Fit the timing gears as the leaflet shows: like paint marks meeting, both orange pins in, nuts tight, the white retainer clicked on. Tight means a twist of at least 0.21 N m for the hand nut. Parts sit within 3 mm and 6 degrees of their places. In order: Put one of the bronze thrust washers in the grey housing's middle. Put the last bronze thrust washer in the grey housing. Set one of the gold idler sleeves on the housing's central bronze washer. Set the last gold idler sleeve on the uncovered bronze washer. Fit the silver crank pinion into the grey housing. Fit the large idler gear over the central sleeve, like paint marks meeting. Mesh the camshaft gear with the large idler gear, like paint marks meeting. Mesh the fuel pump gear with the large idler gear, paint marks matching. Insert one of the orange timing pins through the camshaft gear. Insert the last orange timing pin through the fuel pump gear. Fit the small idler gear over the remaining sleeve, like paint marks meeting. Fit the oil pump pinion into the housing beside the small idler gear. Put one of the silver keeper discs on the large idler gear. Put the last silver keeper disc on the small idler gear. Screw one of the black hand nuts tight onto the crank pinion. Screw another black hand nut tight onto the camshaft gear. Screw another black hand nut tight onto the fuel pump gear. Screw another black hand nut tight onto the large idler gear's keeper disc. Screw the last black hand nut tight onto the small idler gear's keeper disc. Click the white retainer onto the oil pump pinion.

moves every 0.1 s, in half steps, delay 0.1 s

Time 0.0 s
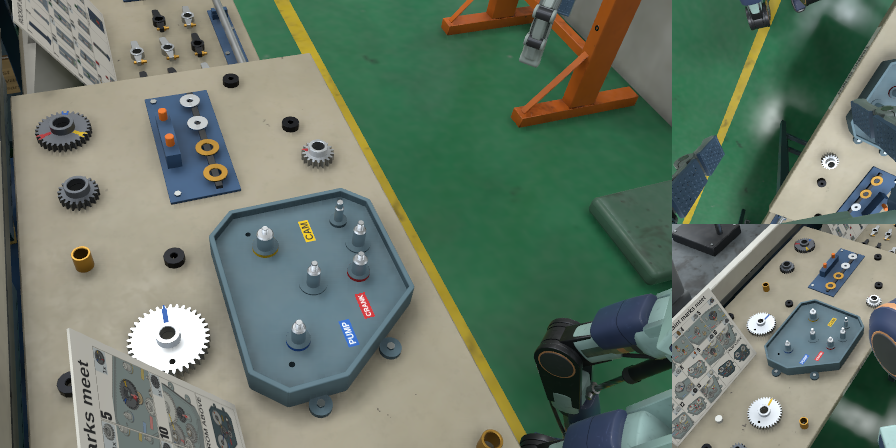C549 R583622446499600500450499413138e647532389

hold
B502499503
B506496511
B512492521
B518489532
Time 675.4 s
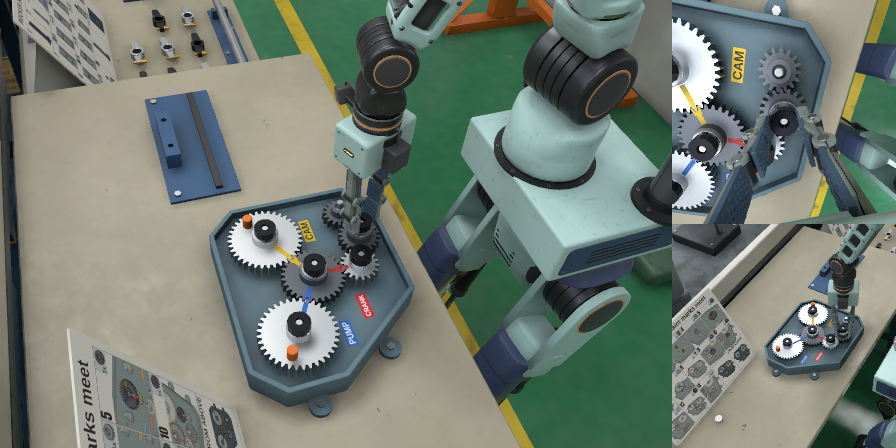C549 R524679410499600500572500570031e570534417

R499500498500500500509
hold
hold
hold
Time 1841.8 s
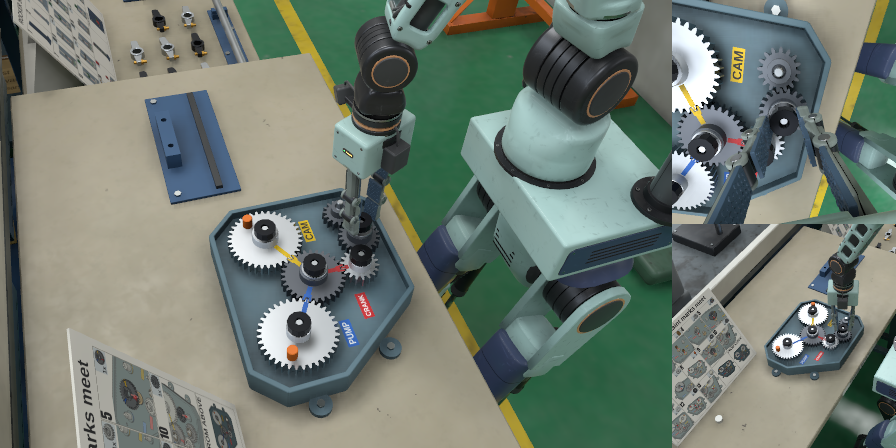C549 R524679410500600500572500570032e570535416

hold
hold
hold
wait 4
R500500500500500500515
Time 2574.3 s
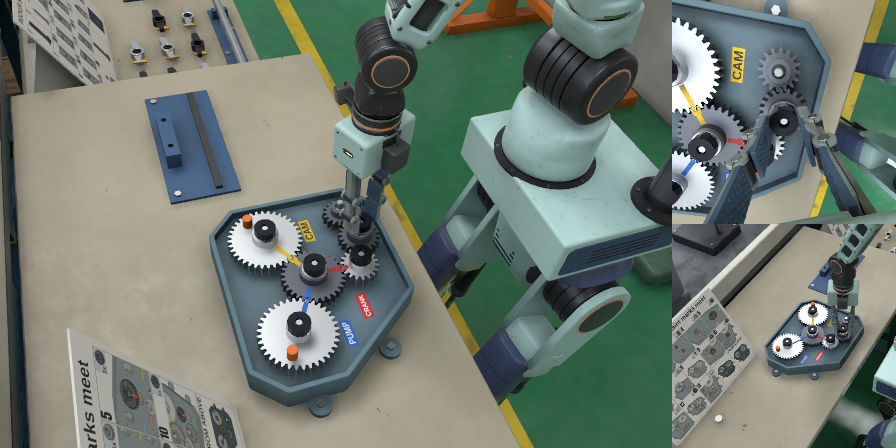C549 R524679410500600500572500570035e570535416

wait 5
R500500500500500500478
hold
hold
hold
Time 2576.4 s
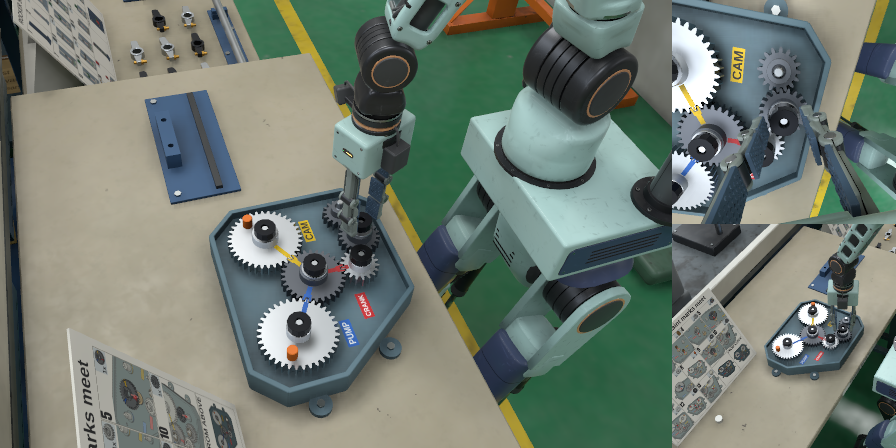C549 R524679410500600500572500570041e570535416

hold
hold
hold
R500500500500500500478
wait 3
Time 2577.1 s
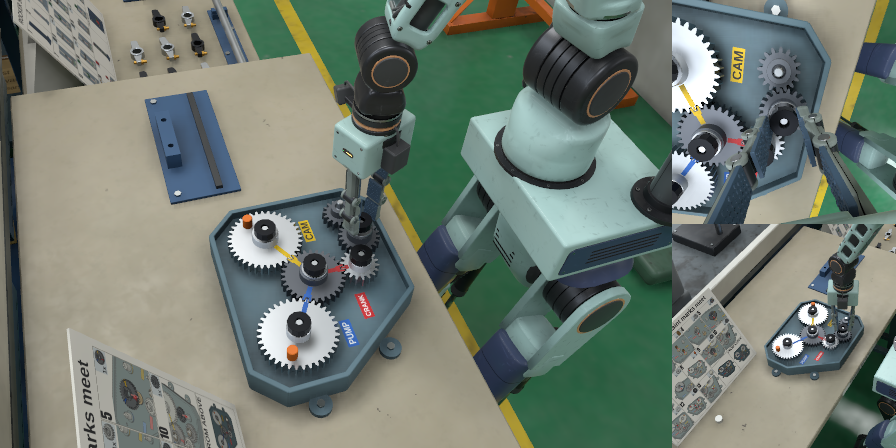C549 R524679410500600500572500570032e570535416

hold
hold
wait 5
R500500500500500500515
R500500500500500500509
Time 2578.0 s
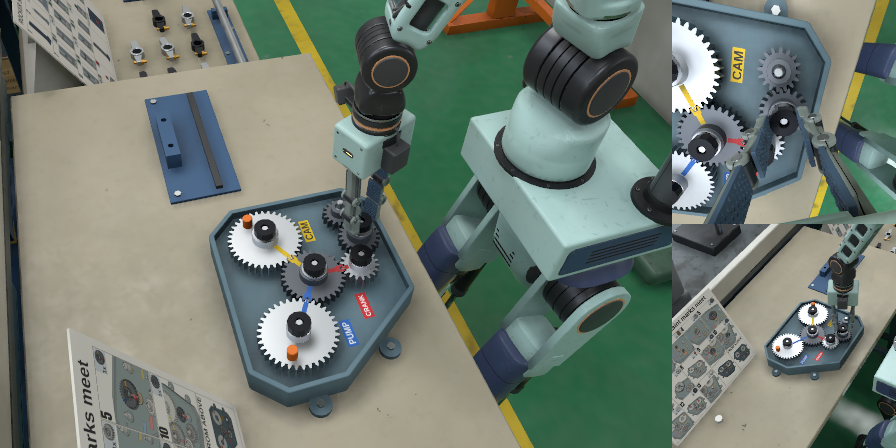C549 R524679410500600500572500570031e570535416

hold
hold
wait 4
R500500500500500500478
hold
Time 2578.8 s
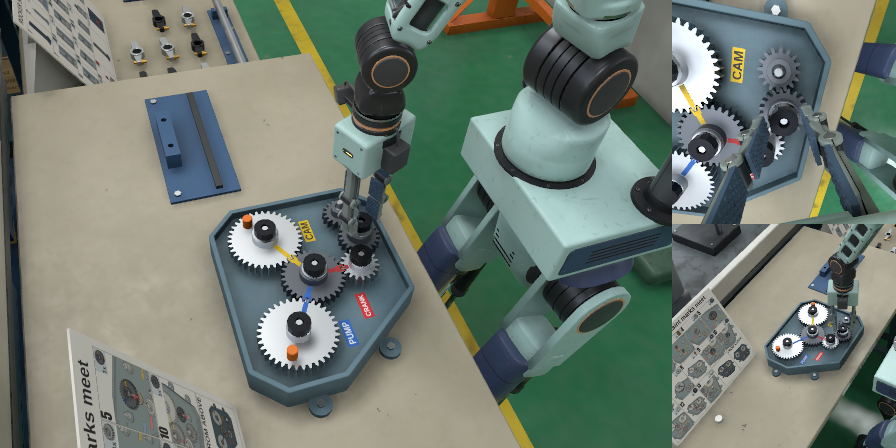C549 R524679410500600500572500570041e570535416

hold
hold
hold
hold
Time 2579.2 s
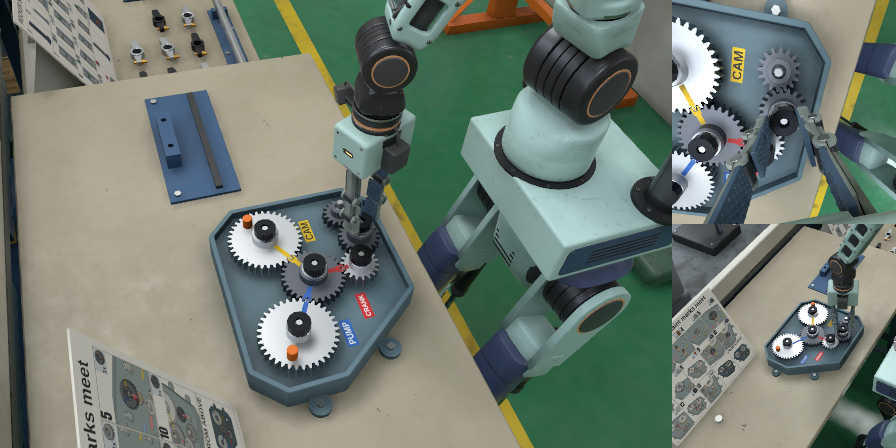C549 R524679410500600500572500570032e570535416

hold
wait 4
R500500500500500500514
R500500500500500500509
hold
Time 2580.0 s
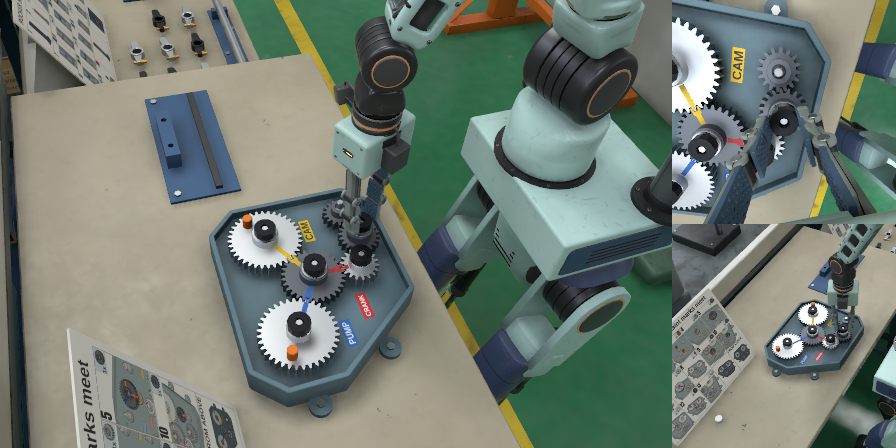C549 R524679410500600500572500570035e570535416

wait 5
R500500500500500500478
hold
hold
hold
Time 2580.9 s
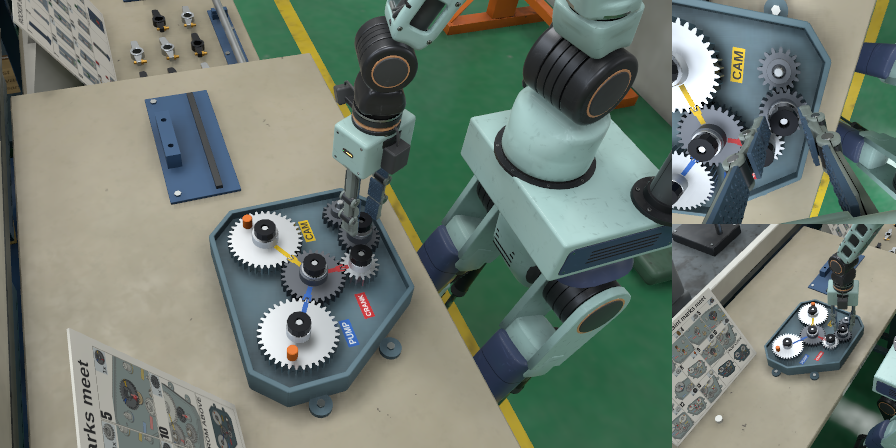C549 R524679410500600500572500570033e570535416

hold
hold
hold
hold
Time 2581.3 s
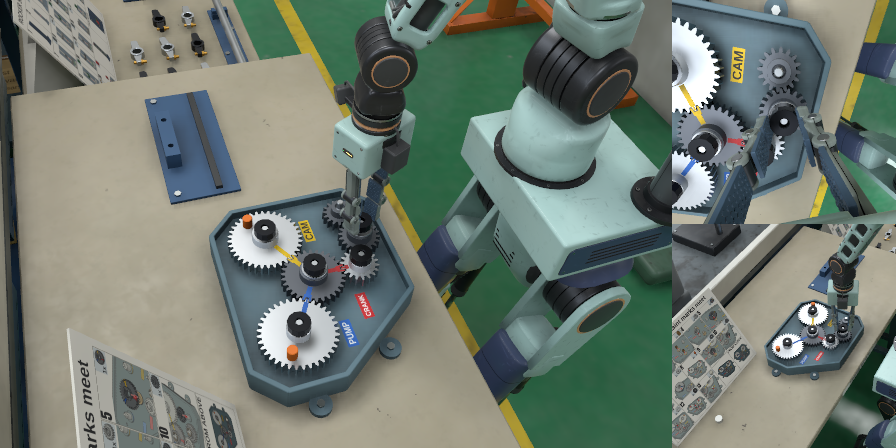C549 R524679410500600500572500570031e570535416

hold
hold
hold
R500500500500500500514
R500500500500500500509
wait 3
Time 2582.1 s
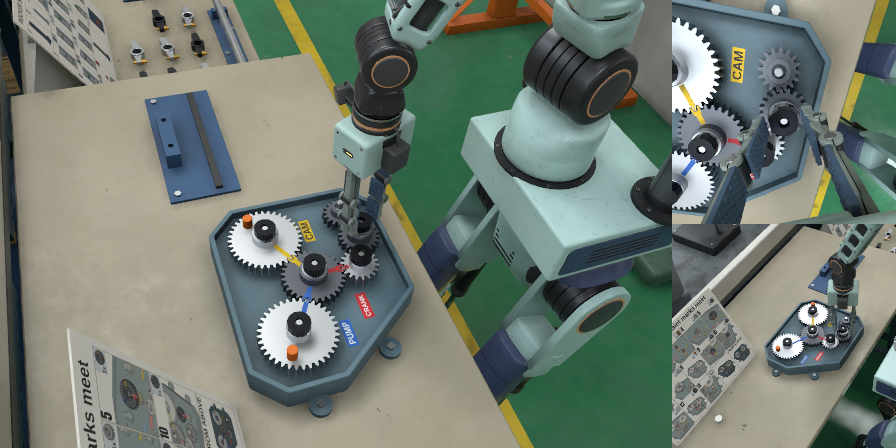C549 R524679410500600500572500570040e570535416

hold
hold
hold
R500500500500500500478
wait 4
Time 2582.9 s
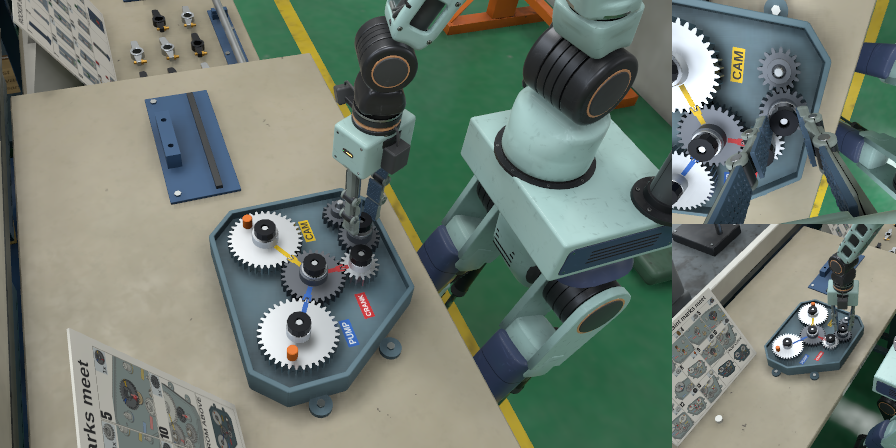C549 R524679410500600500572500570032e570535416

hold
hold
hold
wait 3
R500500500500500500515
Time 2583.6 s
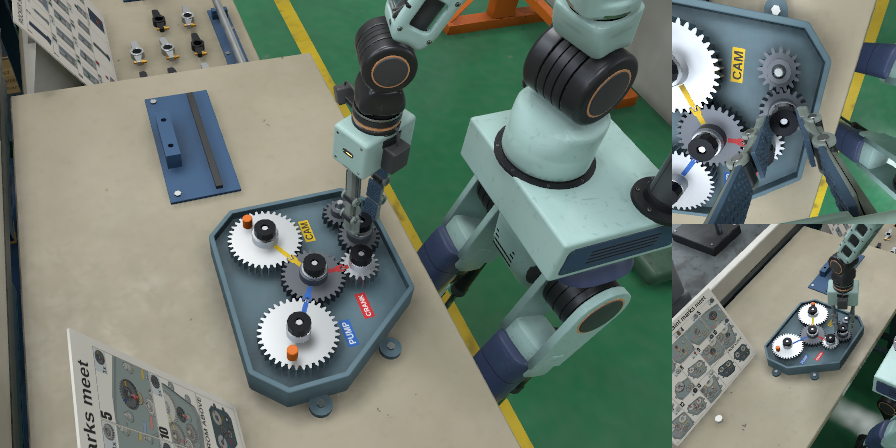C549 R524679410500600500572500570031e570535416

R500500500500500500509
hold
hold
hold
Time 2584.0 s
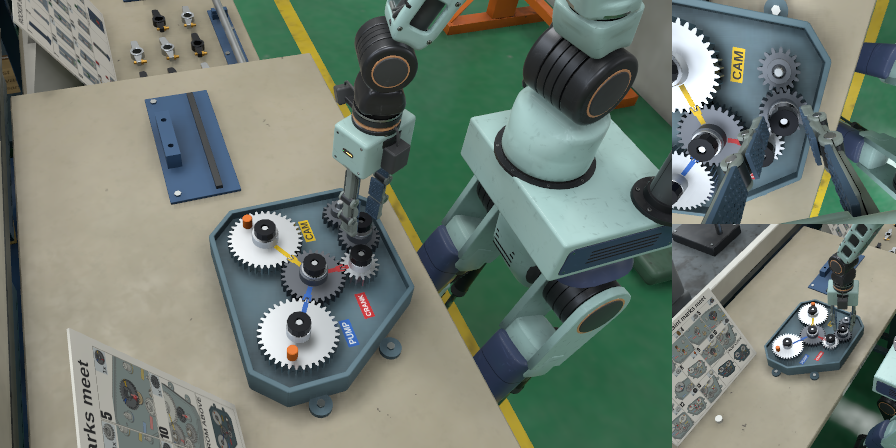C549 R524679410500600500572500570040e570535416

hold
hold
hold
R500500500500500500478
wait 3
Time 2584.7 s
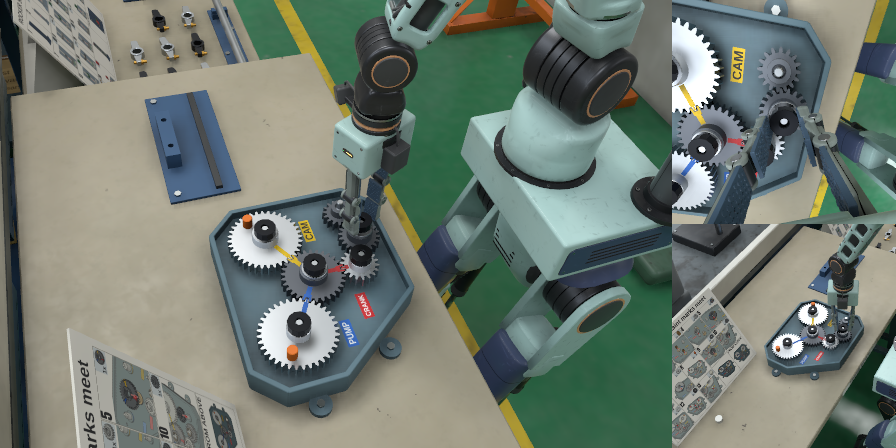C549 R524679410500600500572500570032e570535416

hold
hold
hold
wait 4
R500500500500500500515
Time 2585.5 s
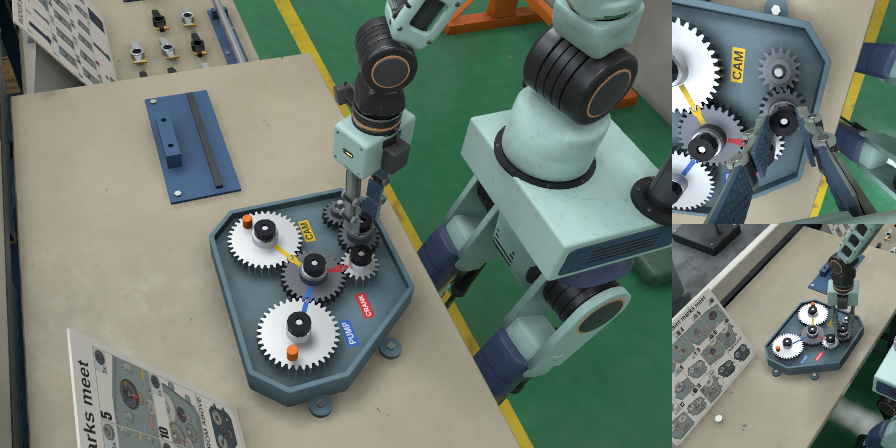C549 R524679410500600500572500570031e570535416

R500500500500500500509
hold
hold
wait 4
R500500500500500500478
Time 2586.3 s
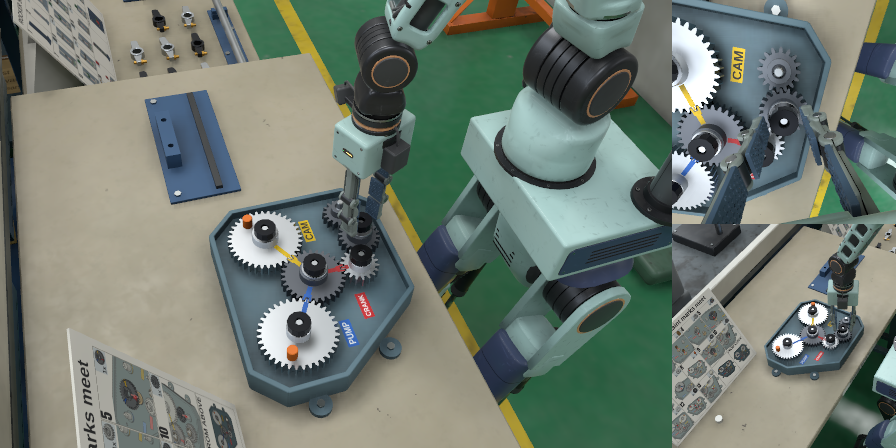C549 R524679410500600500572500570041e570535416

hold
hold
hold
hold
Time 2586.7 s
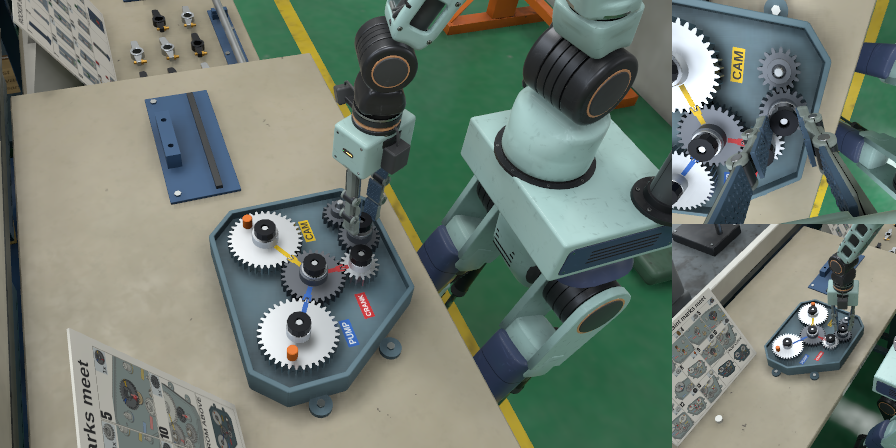C549 R524679410500600500572500570032e570535416

hold
hold
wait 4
R500500500500500500514
R500500500500500500509
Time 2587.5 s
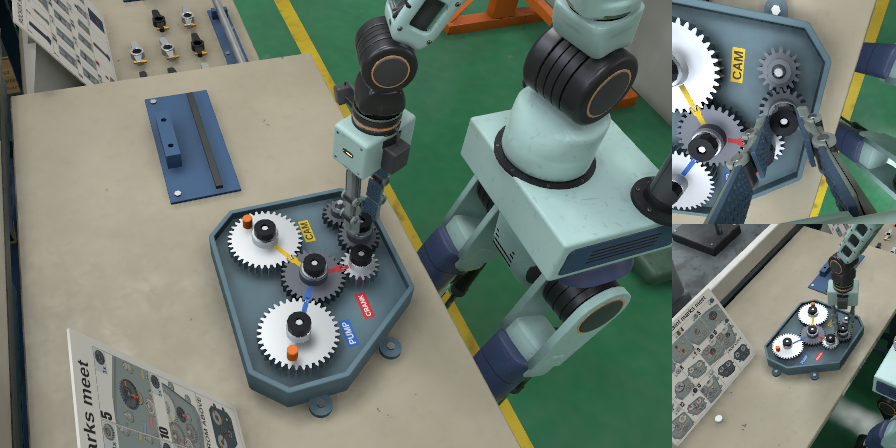C549 R524679410500600500572500570031e570535416

hold
hold
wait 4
R500500500500500500478
hold
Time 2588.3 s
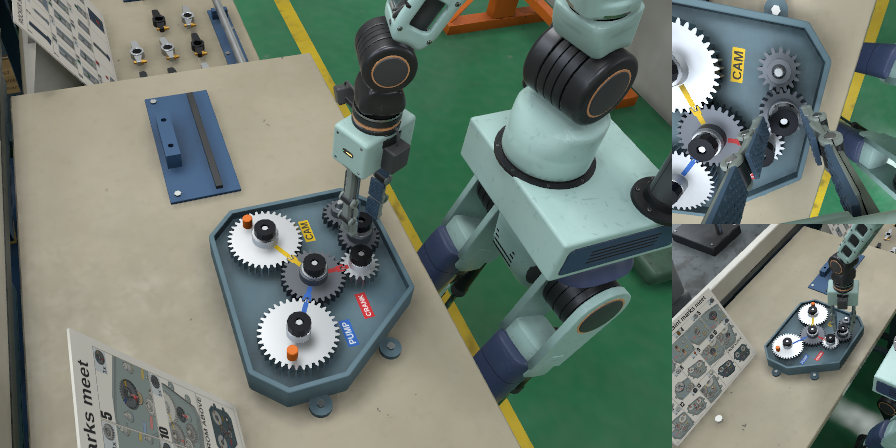C549 R524679410500600500572500570040e570535416

hold
hold
hold
hold
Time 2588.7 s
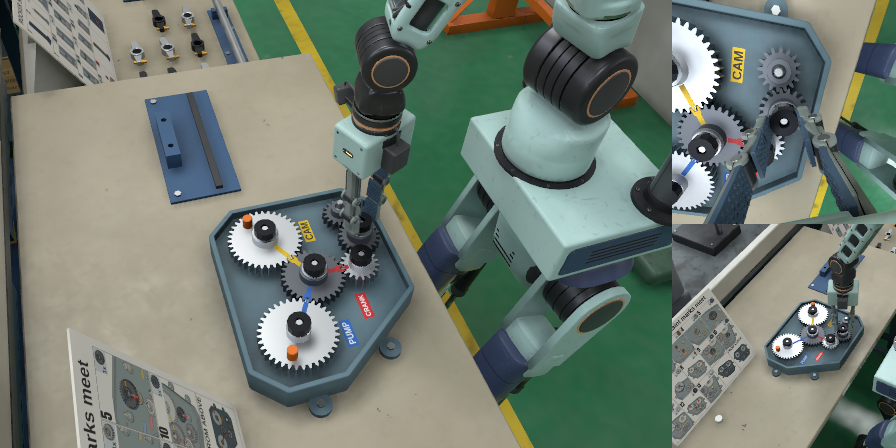C549 R524679410500600500572500570032e570535416

hold
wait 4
R500500500500500500514
R500500500500500500509
hold
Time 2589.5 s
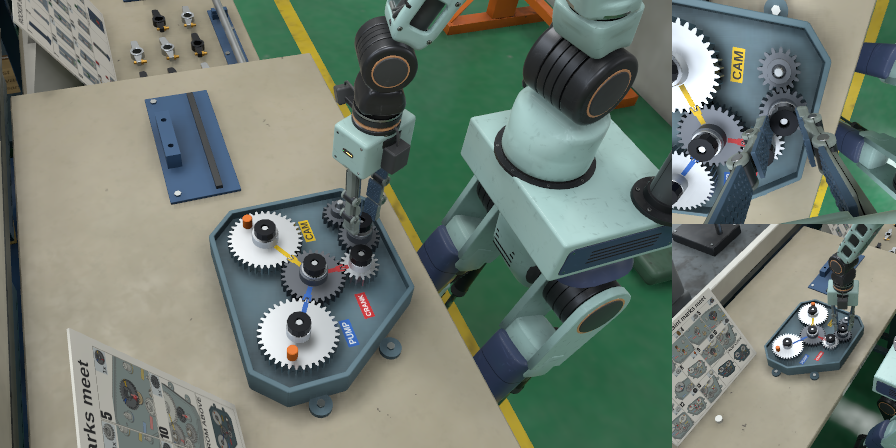C549 R524679410500600500572500570033e570535416

hold
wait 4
R500500500500500500478
hold
hold
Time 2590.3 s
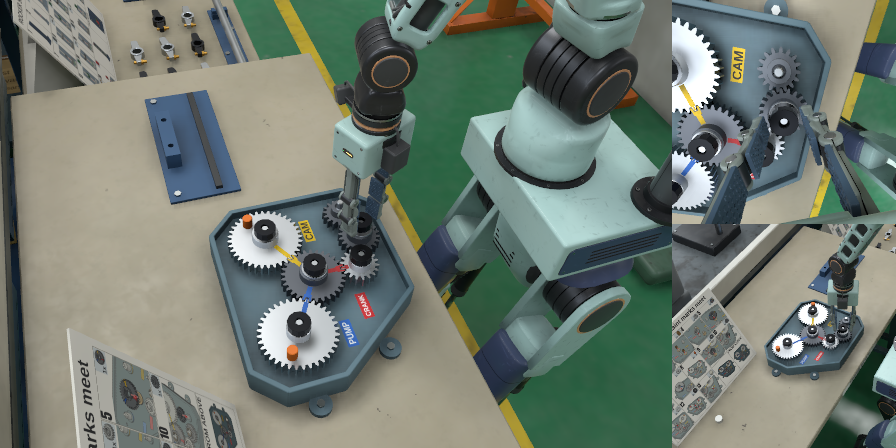C549 R524679410500600500572500570040e570535416

hold
hold
hold
hold
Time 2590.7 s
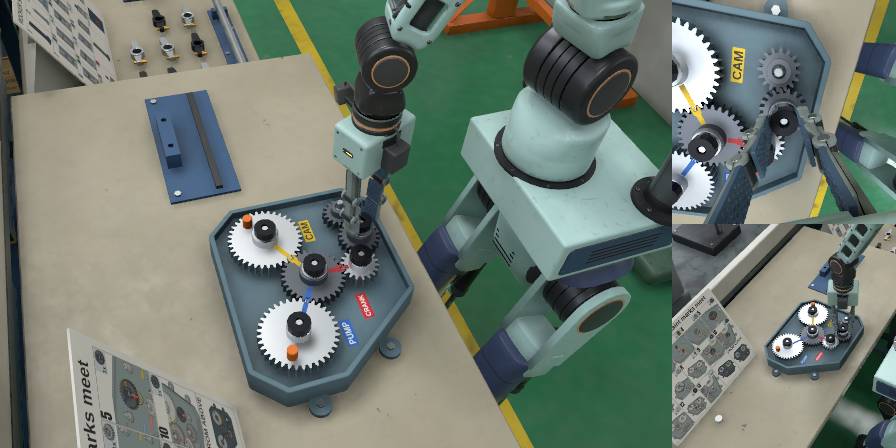C549 R524679410500600500572500570031e570535416

hold
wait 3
R500500500500500500514
R500500500500500500509
hold
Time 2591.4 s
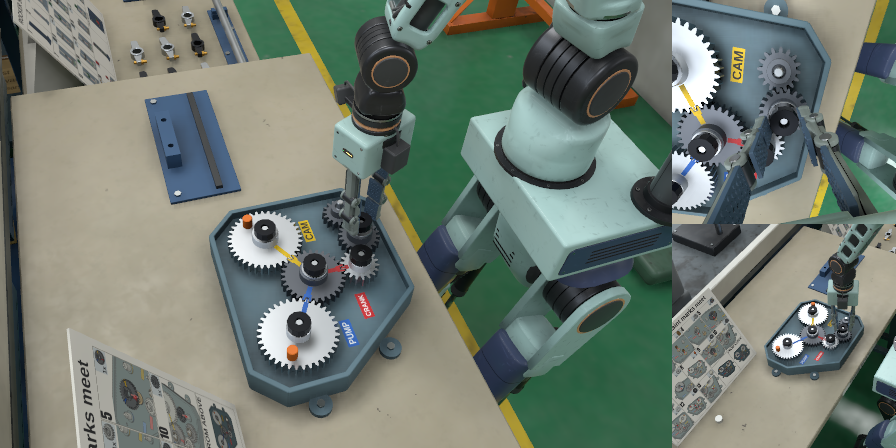C549 R524679410500600500572500570039e570535416

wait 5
R500500500500500500478
hold
hold
hold
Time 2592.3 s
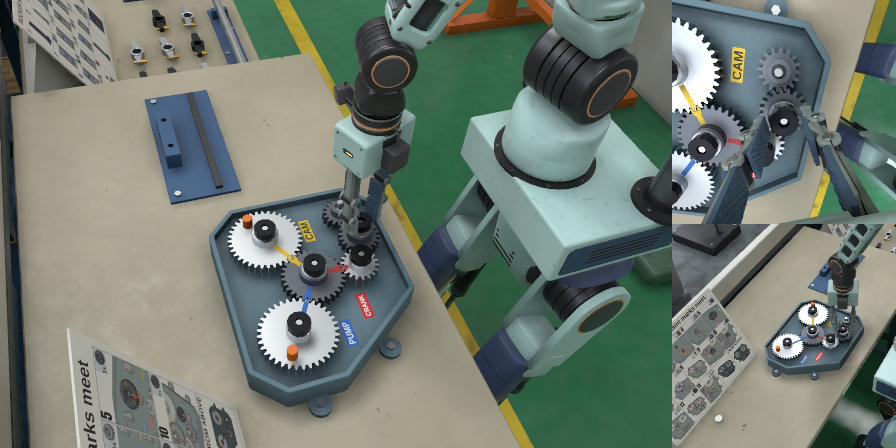C549 R524679410500600500572500570034e570535416

hold
hold
hold
hold
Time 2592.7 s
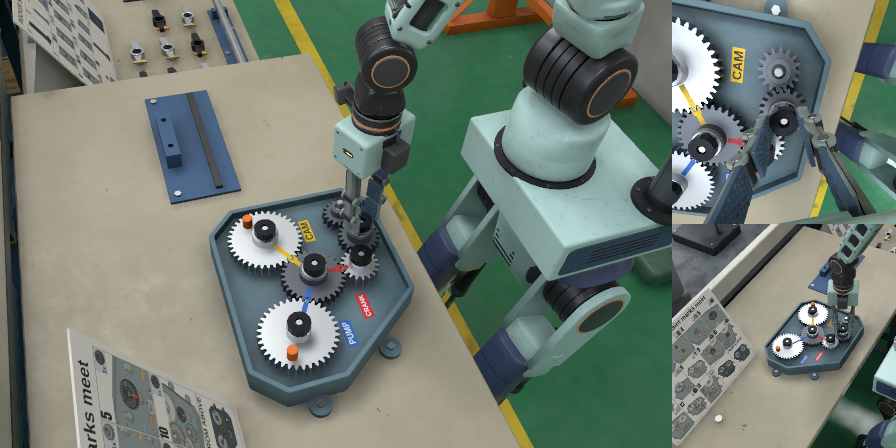C549 R524679410500600500572500570031e570535416

hold
hold
hold
R500500500500500500514
R500500500500500500509
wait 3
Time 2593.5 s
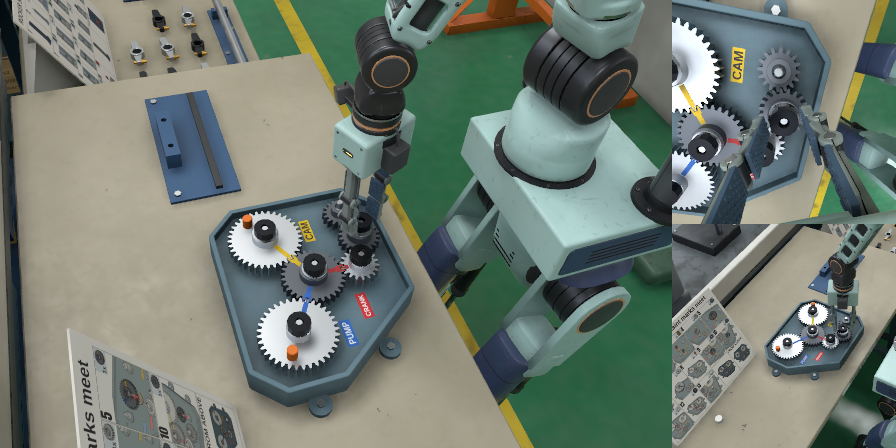C549 R524679410500600500572500570041e570535416

hold
hold
hold
R500500500500500500478
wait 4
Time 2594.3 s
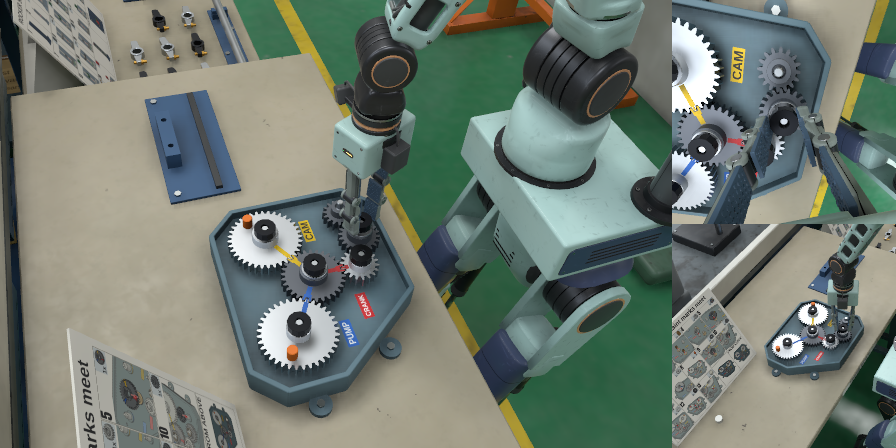C549 R524679410500600500572500570032e570535416

hold
hold
hold
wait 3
R500500500500500500515
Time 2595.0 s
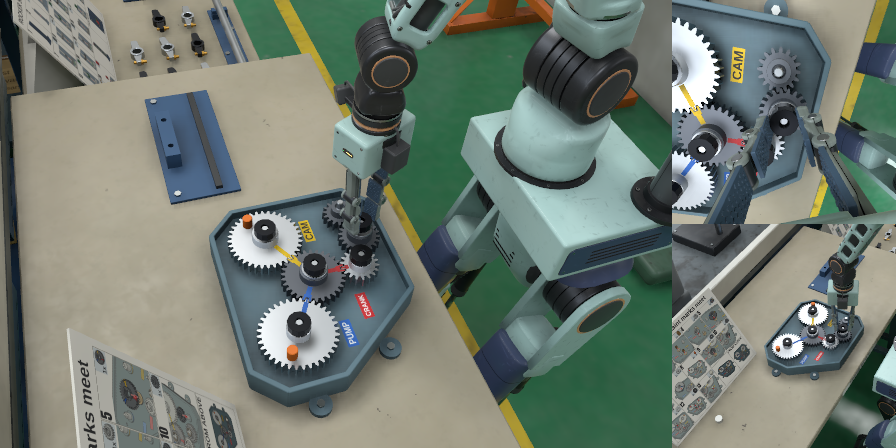C549 R524679410500600500572500570031e570535416

R500500500500500500509
hold
hold
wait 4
R500500500500500500478
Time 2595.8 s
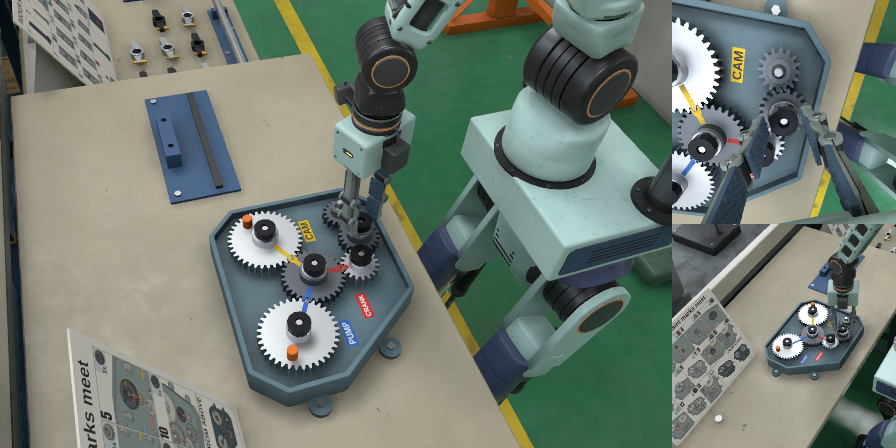C549 R524679410500600500572500570041e570535416

hold
hold
hold
hold
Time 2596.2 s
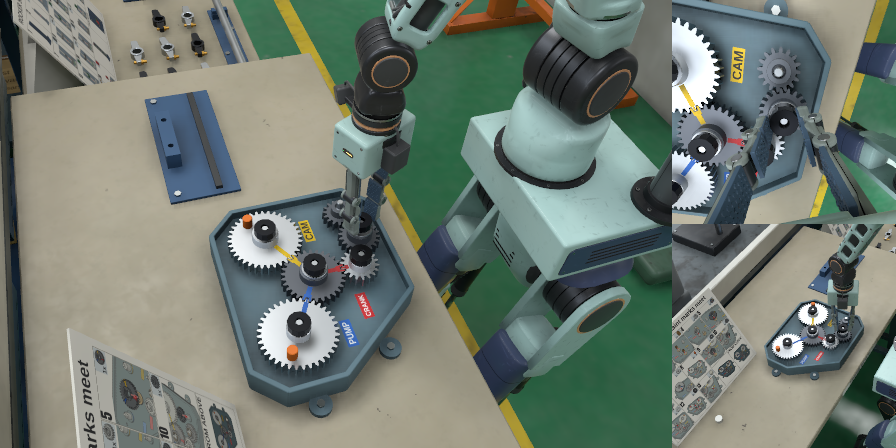C549 R524679410500600500572500570032e570535416

hold
hold
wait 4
R500500500500500500514
R500500500500500500509
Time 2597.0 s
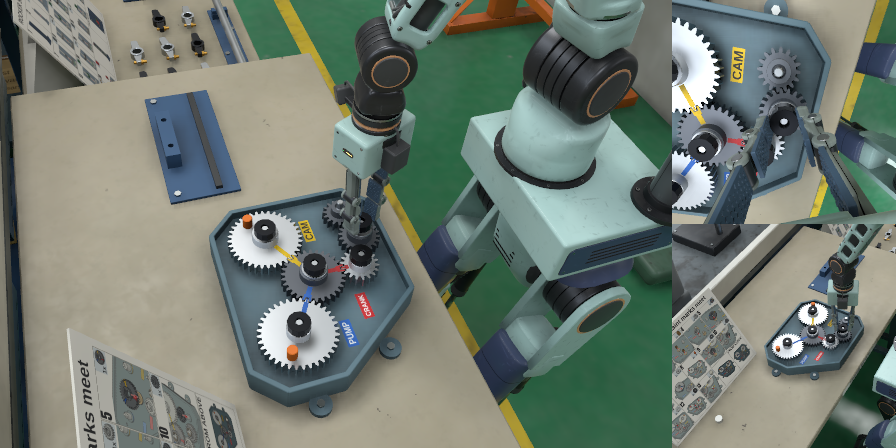C549 R524679410500600500572500570031e570535416

hold
hold
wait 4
R500500500500500500478
hold
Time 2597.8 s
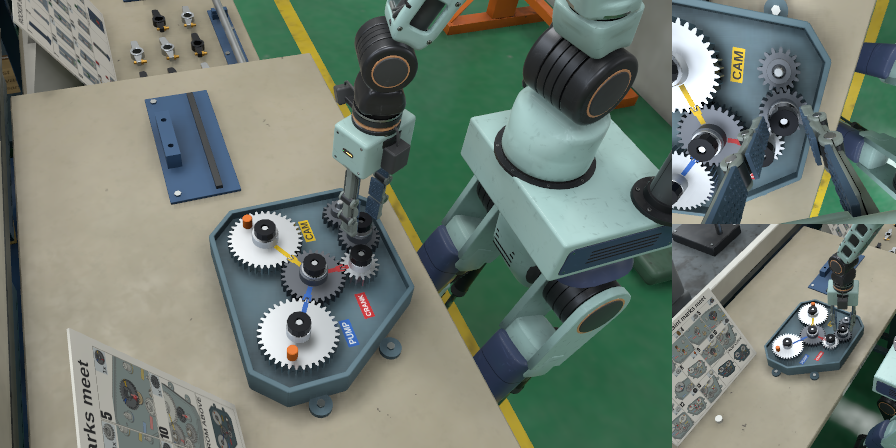C549 R524679410500600500572500570040e570535416

hold
hold
hold
hold
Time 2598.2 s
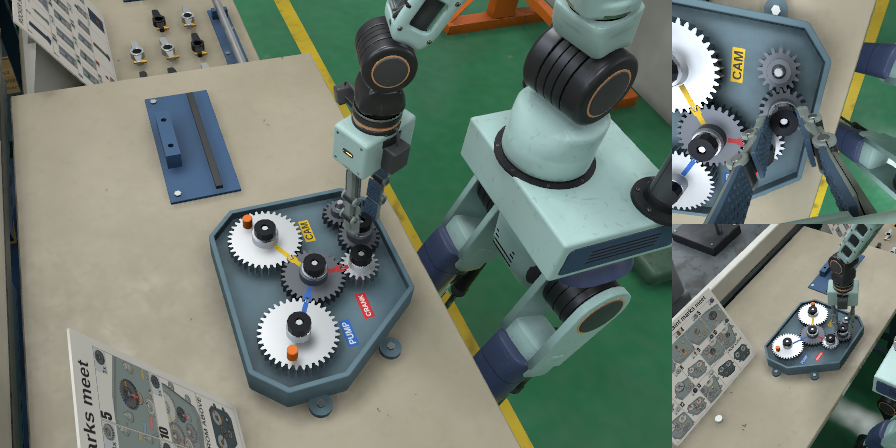C549 R524679410500600500572500570032e570535416

hold
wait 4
R500500500500500500514
R500500500500500500509
hold
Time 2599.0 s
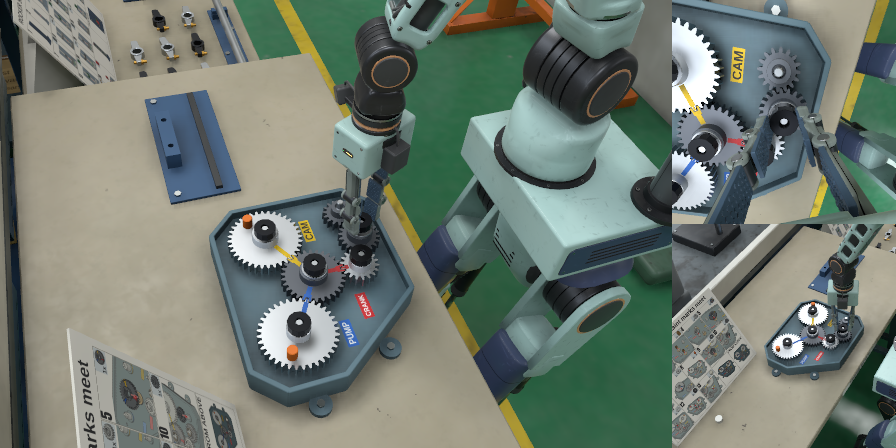C549 R524679410500600500572500570034e570535416

hold
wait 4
R500500500500500500478
hold
hold
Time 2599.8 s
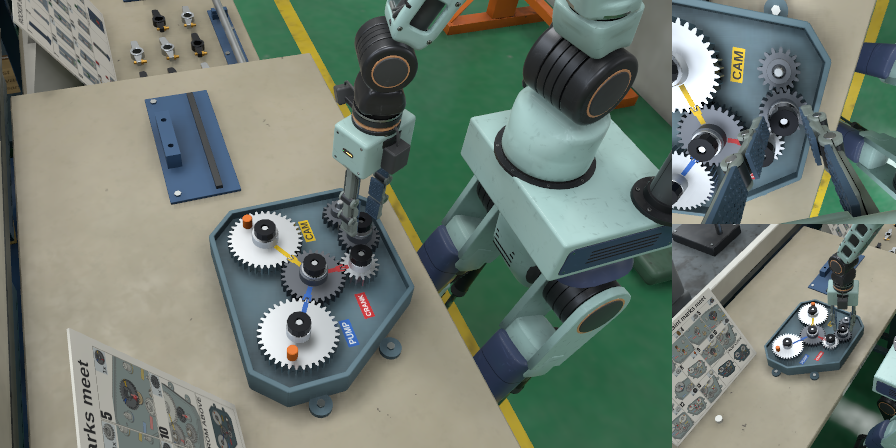C549 R524679410500600500572500570037e570535416

hold
hold
hold
hold
